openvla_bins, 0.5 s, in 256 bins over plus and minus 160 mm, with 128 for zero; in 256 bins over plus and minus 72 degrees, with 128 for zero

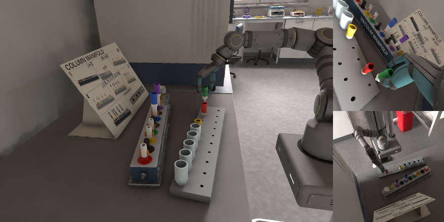R 152 -77 878, 4 89 45, -99 9 -9, 14, tips 13 25 104, 20 52 105, 5 51 106. Base. Camera 431, -4 -90 -44

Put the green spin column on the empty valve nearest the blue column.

76 117 62 128 122 125 0 128 128 128 128 128 128 128 128 128 128 128 128
